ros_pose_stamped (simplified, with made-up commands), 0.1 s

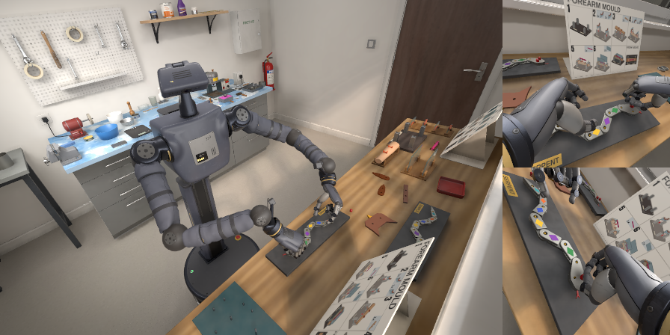R 588 36 36, 3 2 -100, 82 58 3, 0, tips 17 40 105, 20 51 107, 7 44 69, -10 41 61, -22 40 55. L 587 209 92, -2 -72 -70, -100 3 -1, 29, tips 15 -16 124, 15 -77 126, 6 -43 74, -10 -40 66, -21 -39 59. Base. Camera 963 -403 824, -66 50 -56, 65 75 -9
right_pose: {position: {x: 0.5884, y: 0.0362, z: 0.0359}, orientation: {x: 0.459, y: 0.888, z: 0.015, w: 0.008}}
right_gripper: {position: 0.0000}
right_thumb: {thumb_x: 0.0175, thumb_y: 0.0399, thumb_z: 0.1051}
right_index: {index_x: 0.0198, index_y: 0.0511, index_z: 0.1070}
right_middle: {middle_x: 0.0066, middle_y: 0.0439, middle_z: 0.0686}
right_ring: {ring_x: -0.0097, ring_y: 0.0409, ring_z: 0.0609}
right_little: {little_x: -0.0217, little_y: 0.0404, little_z: 0.0553}
left_pose: {position: {x: 0.5868, y: 0.2087, z: 0.0917}, orientation: {x: 0.640, y: -0.664, z: 0.272, w: 0.277}}
left_gripper: {position: 0.0287}
left_thumb: {thumb_x: 0.0150, thumb_y: -0.0164, thumb_z: 0.1243}
left_index: {index_x: 0.0153, index_y: -0.0766, index_z: 0.1256}
left_middle: {middle_x: 0.0061, middle_y: -0.0434, middle_z: 0.0738}
left_ring: {ring_x: -0.0098, ring_y: -0.0399, ring_z: 0.0658}
left_little: {little_x: -0.0213, little_y: -0.0387, little_z: 0.0595}
base: {forward: 0.0000, left: 0.0000, turn_left: 0.000}

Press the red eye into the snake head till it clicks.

right_pose: {position: {x: 0.5881, y: 0.0352, z: 0.0233}, orientation: {x: 0.459, y: 0.888, z: 0.011, w: 0.006}}
right_gripper: {position: 0.0006}
right_thumb: {thumb_x: 0.0215, thumb_y: 0.0649, thumb_z: 0.0872}
right_index: {index_x: 0.0248, index_y: 0.0281, index_z: 0.0875}
right_middle: {middle_x: 0.0066, middle_y: 0.0439, middle_z: 0.0661}
right_ring: {ring_x: -0.0097, ring_y: 0.0414, ring_z: 0.0584}
right_little: {little_x: -0.0217, little_y: 0.0408, little_z: 0.0533}
left_pose: {position: {x: 0.5880, y: 0.2089, z: 0.0907}, orientation: {x: 0.640, y: -0.663, z: 0.272, w: 0.277}}
left_thumb: {thumb_x: 0.0151, thumb_y: -0.0167, thumb_z: 0.1243}
left_index: {index_x: 0.0154, index_y: -0.0766, index_z: 0.1256}
left_middle: {middle_x: 0.0060, middle_y: -0.0436, middle_z: 0.0738}
left_ring: {ring_x: -0.0098, ring_y: -0.0400, ring_z: 0.0656}
left_little: {little_x: -0.0206, little_y: -0.0388, little_z: 0.0590}
